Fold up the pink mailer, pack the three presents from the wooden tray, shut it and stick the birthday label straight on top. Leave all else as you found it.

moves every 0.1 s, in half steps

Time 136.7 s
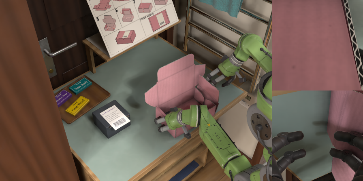C545 R575763518456590507423466446049t518469631i518535628m482530631r482470631e649725455 L518780484454571553422495438006t519517628i518495626m482494627r482515630e581736381

R444488479524516534500i500502501
R450502482525516530500i500500502
R457512485527516526500i500499502
R469514485524516522500i500498502
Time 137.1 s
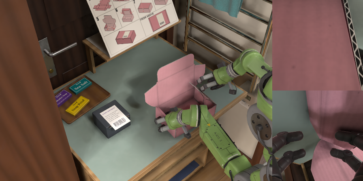C545 R565762515441577525425460448051t518469631i518536628m482531631r482469631e656730446 L518780484454571553422495438006t519517628i518495626m482494627r482515630e580736381

R479510485520514521500i500497502
R483514487513508516500i500498503
R485524486510506508500
R490528492i500501503
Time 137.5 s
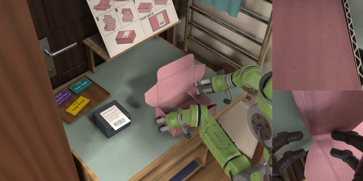C545 R559764513435564540426457449045t518469631i518530630m482531631r482469631e661733441 L518780484453571553422495438006t519517628i518495626m482494627r482515630e580736381

R495528495
R498526498
R498522498502500498500
R500514498
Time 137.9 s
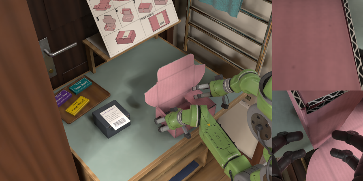C545 R558769512435564541426457449046t518469631i518531631m482531631r482469631e661734441 L518780484454571553422495438006t519517628i518495626m482494627r482515630e580736381

hold
hold
hold
R501510496510502486500t500506500i500501500m500495500r500505500
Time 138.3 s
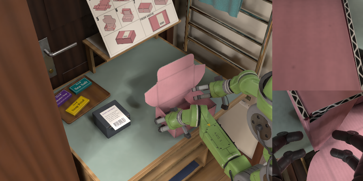C545 R558770512435564541425458449047t518469631i518532632m482531631r482469631e661734441 L518780484454571553422495438006t519517628i518495626m482494627r482515630e580736381

R501520492518504475500
R501526492521504470500m500495500r500505500 Li500508495
R501528496521502468500t500499500i500498500m500499500r500501500
R498524498523500468500t500501499i500492498m500495498r500505498
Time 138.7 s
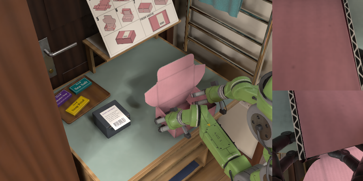C545 R559774511448569550419478446044t518475631i518534632m482526631r482474631e658734443 L518780484454571553422495438006t519517628i518495626m482494627r482515630e580736381

R497520496521500468500m500496498r500504498
R497516496519500470500t500503499i500492497m500495498r500505498
R498512498518500475500t500504499i500493498m500495499r500505499
R500508500513500482500t500504499i500493498m500495499r500505499
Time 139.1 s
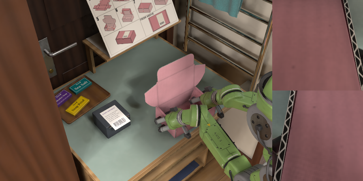C545 R558779511465570562417508445034t518477630i518527629m482521629r482478629e652734446 L518780484453571553422495438006t519517628i518495626m482494627r482515630e580736381

R502502500t500504498i500493498m500495498r500507498
R504500501498500502500t500504499i500493498m500494498r500509498
R507498503493500509500t500504499i500492497m500495498r500510497
R509494505489500516500i500491497m500495499
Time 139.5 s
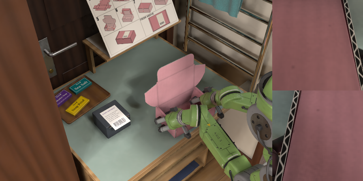C545 R559779511466570562417508445028t518481628i518525629m482515627r482481629e653734446 L518780484454571553422495438006t519517628i518495626m482494627r482515630e580736381

R509492505484498523500t500503499i500489496r500508497
R509490505484498525500t500503499m500495498r500507497
R509490505486500523500r500507497
R509488505489500518500t500503499i500492497m500493496
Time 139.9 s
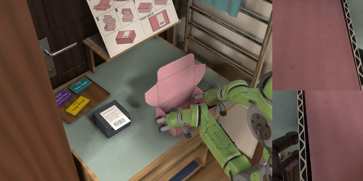C545 R560778512454570554417487445022t518483628i518521628m482516628r482486627e658734444 L518780484454571553422495438006t519517628i518494627m482493627r482514630e580736381

R505488503494500511500t500504498i500492496m500490494r500505497 Li500509495
R502492502502500500500i500491496m500488493
R502494502507500491500t500505497r500505498
R502494502507500493500i500490495m500487492r500506497
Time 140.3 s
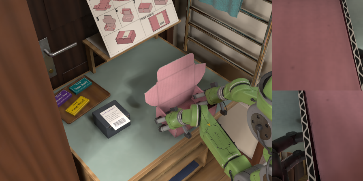C545 R560777512453570553418486445021t518483628i518521628m482516628r482487627e658734444 L518780484454571553422495438006t519516628i518494627m482493627r482514630e580736381

R502496502t500506497i500489495m500487492r500507497
Rm500486491r500508496
Rt500506496i500488494r500509495
Rt500507497m500485490
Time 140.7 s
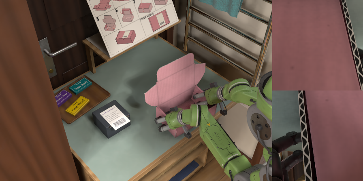C545 R560777512454570554417488445021t518483628i518521628m482516628r482486627e658734444 L518780484454571553422495438006t519516627i518494627m482493627r482514630e580736381

R500498498503500495500t500503498i500494498m500493496r500504498
R495502495510500486500t500499500i500500501m500500501r500500501
R493506493513500480500i500501500m500501500r500499500
R493508493514500477500t500499502i500502502m500503503r500498502
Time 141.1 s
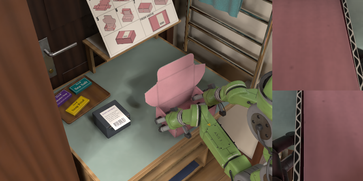C545 R560777512458571557417496445022t518483629i518521629m482514628r482484629e655734445 L518780484453571553422495438006t519516628i518494626m482493627r482514630e580736381

R493508495515500479500t500506499i500491497m500493498r500509496
R495508495513500482500t500513494i500481491m500483491r500520489 Lr500482488
R497508496508500488500t500517491i500473485m500477485r500528483
Rt500516490m500481487r500528482
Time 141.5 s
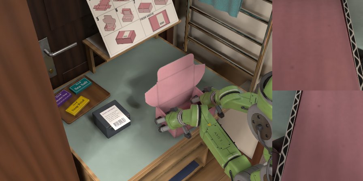C545 R559778512468570564417512446022t518484629i518521629m482511628r482481630e651734446 L518780484453571552422495437006t519517628i518495626m482493627r482515630e580736381

Rt500514492i500479488m500483490r500527483
R495504495i500488495r500522487 Li500508496
R497504496498498502500
R498502498493498509500i500488494r500522486
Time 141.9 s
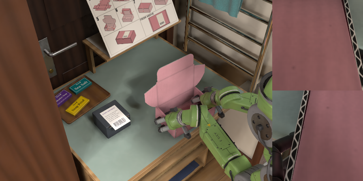C545 R560778512469570564417512446006t518489628i518510625m482508626r482486629e652734446 L517780483453571552422495438006t519517628i518495626m482494627r482515630e581736381

R500500498489498516500i500488493
R502498500486498523500
R502496502484500525500t500511492m500484489
R505494503482500527500
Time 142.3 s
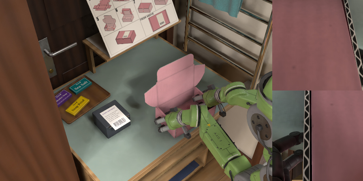C545 R560778512458571557417495445005t518488628i518509626m482510627r482489628e656734444 L517780483453571553422495438006t519517628i518495626m482494627r482515630e581736381

R505492503484500527500m500482488r500518488
R505490503486502523500m500480486
R503488504494504511500i500488491m500479484r500515489
R498490500505504495500
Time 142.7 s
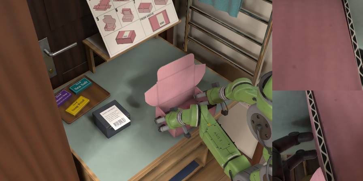C545 R561778512449569551419480445007t518487628i518510626m482514629r482491628e660734443 L518780484454571553422495438006t519517628i518495627m482493627r482515630e580736381

R498492500507502491500r500514490
R500494500501502496500
hold
hold
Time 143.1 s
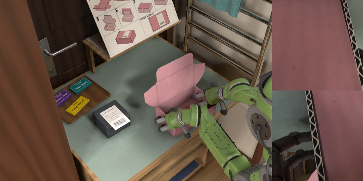C545 R560777512453570554418488445006t518488628i518510626m482513628r482491628e658734443 L518780484454571553422495438006t519517628i518494627m482493627r482515630e580736381

R500498498505502493500t500510493i500490492m500481486r500512492
R497500496511502484500t500507496i500493495m500485490r500508496
R497506496511502484500t500505497i500496497m500488492r500505498
R499512496508500486500t500503498i500498498m500491494r500504499
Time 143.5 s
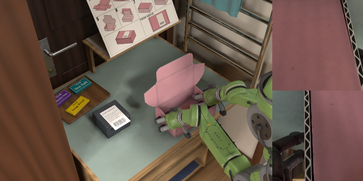C545 R560777513460570559417499445005t518488628i518510626m482510627r482489628e656734445 L518780484453571553422495438006t519517628i518495627m482494627r482515630e580736381

R501516496507500491500t500502499i500500499m500493495r500504499
R500518498505500493500t500501500r500503499
R502524498i500501500m500495496r500503499
R502530498t500500501m500496497r500503499
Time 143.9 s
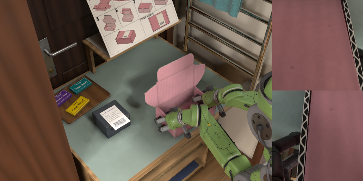C545 R560779512463570561417505445007t518488628i518511625m482509626r482487629e654734445 L518780484453571552422495437006t519517628i518495627m482494627r482515630e580736382

R504536497t500501499i500503502m500499500r500505497
R504538497t500501499m500500501
R504536499r500505498
Rm500500501
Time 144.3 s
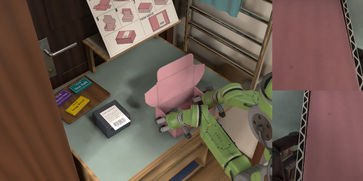C545 R560780512464572559417504444010t518487628i518513627m482509626r482487628e653734446 L518780483453571552422495437006t519517628i518495627m482494627r482515630e580736382

R504522499
R502512500
R502510500t500504499i500497500m500496500r500508498
R502510500
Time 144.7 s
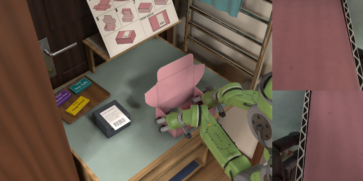C545 R560780512465573559417505444009t518488628i518513627m482510627r482487629e653734446 L518780483453571552422495437006t519517628i518495627m482494627r482515630e581736381

Rt500504499
hold
Rt500503499r500506498 L500504500502504502500t500497500i500506497m500508496r500486492
R500508500505498503500t500501499m500499499r500502499 L496498499502510500500t500499500i500502499m500503499r500495498
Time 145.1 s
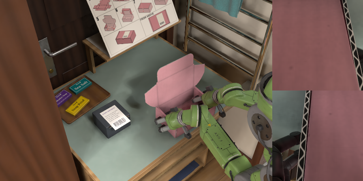C545 R560780512464572560417505445007t518489629i518511627m482509628r482488629e654734446 L518780483453571553422495438006t519517628i518495627m482494627r482515630e581736381

R498502502503498506500t500499500i500501500m500501500r500499500 L492494499504516497500t500501500i500499500m500499500r500500501
R496498503t500498500i500502500r500499500 L492490501504514497500t500502500m500498500r500501500
R500496500501498506500t500497500i500502500m500502500r500498500 L498488498504506497500t500502499i500498499m500497499r500501499
R502492500499498506500t500497500i500503500m500502500r500497500 L502488498506504497500t500503500i500498500m500497500r500501499
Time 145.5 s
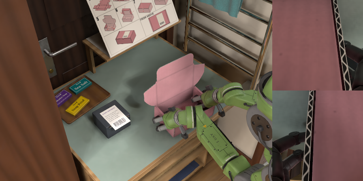C545 R559779512462571559417503444010t518487629i518513627m482511628r482486630e654734445 L516779484458571557418497443009t519519628i518493627m482492627r482517631e581735381

R504484499499500506500t500495500i500505500m500507500r500495500 L502482498505502495500t500504500i500493501m500493501r500504499
R504462499499500506500t500495501i500506502m500507502r500495501 L500460498505502495500t500502502i500488503m500491503
R504440499497500507500m500506502 L500438498505500493500t500500502m500491503r500502500
R502424500495500507500i500503503m500504502 L499424496503500493500i500493502
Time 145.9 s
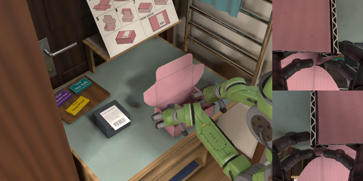C545 R560771512459571558417498444021t518481630i518518629m482518629r482482630e656733445 L516771483462571560417503444022t519521629i518483629m482484629r482520630e581734381

R504420501492500503500t500499501r500499500 L498420498499500494500m500496501
R505428505478500488500r500499500 L491426497479502481500t499499501i500499501m500498501
R508438509463498474500 L486436490458502471500
R527442516467496475500 L471444462463500476500
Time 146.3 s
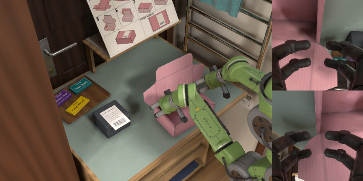C545 R561756513464581546417495444024t518480631i518520631m482520630r482481630e648727449 L515755482472582549417505444024t518520631i518480630m482481630r482520630e574728391

R550446522479494481500 L458456430480498487500
R569448521485494484500 L454464410489498496500
R576446519490494488500 L455464404491498497500
R579450521492494489500 L453468405489496498500
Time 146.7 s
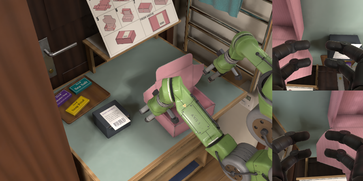C545 R574745517471590534420497441024t518480631i518520631m482520630r482480630e647720452 L506747465476588540418504442024t518520631i518480631m482480631r482520630e571723391

R577454525492496487500 L450470407489496498500
R576454528492496487500 L448472410489496496500
R571456524492496487500e499480518 L450472411491496495500
R547470514e494494515 L452470409491496497500
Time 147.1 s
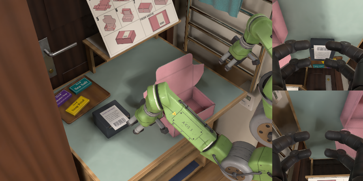C545 R588736522476593529421499438024t518480631i518520631m482520630r482480630e648715454 L496742448478591535420503440024t518520631i518480631m482480631r482520630e568718390

R521488504 L451468407491496497500
R506498499500500498500 L451468407491496497500
L454470410489496498500
L472482442
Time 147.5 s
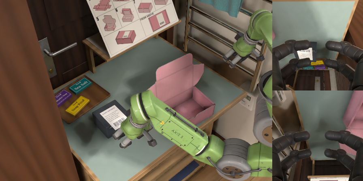C545 R592734523479594527422500437024t518480631i518520631m482520630r482480630e648715455 L484734426479594528421501438024t518520631i518480631m482480631r482520630e562712388

L490492477
hold
hold
hold
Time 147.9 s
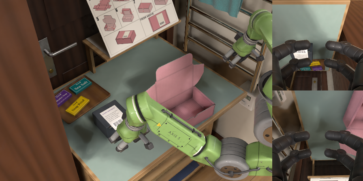C545 R592734523479594527422500438024t518480631i518520631m482520630r482480630e648715455 L483733423479594527422500438024t518520631i518480631m482480631r482520630e561711388

L502500500
hold
R504498499 L502500500
R504498499 L502500500
hold
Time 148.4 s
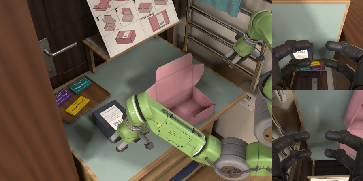C545 R593734523479594527422500438024t518480631i518520631m482520630r482480630e648715455 L483734424479594527422500438024t518520631i518480631m482480631r482520630e561712388

hold
hold
B502505494
B507513483
B512524470
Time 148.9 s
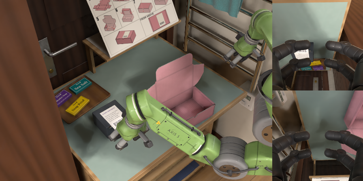C545 R594734523479594528421500439024t518480631i518520631m482520630r482480630e646715454 L482733426479594527420500440024t518520631i518480631m482480631r482520630e558712389

B517534459
B522542449
B526549440
B529554433
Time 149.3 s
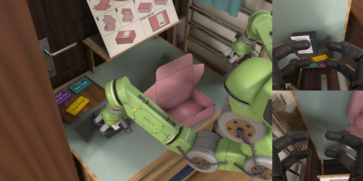C545 R593733524484594530413500452024t518480631i518520631m482520630r482480630e636715448 L468734444484594530412500452024t518520631i518480631m482480631r482520630e539712397

B531557428
B532557427
B532557427
B531555429
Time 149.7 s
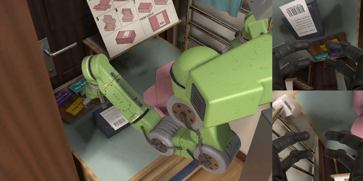C545 R593734526491594533404501472024t518480631i518520631m482520630r482480630e618715443 L454734475491594533404500472024t518520631i518480631m482480631r482520630e513712413

B528552435
B524546443
B520538452
B516530462
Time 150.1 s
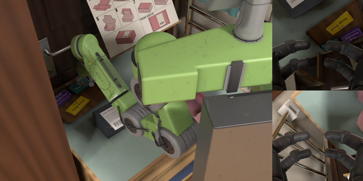C545 R592734528497594534401501489024t518480631i518520631m482520630r482480630e604715441 L447734502497594534401500489024t518520631i518480631m482480631r482520630e495712430

B510520474
B505510487
hold
hold
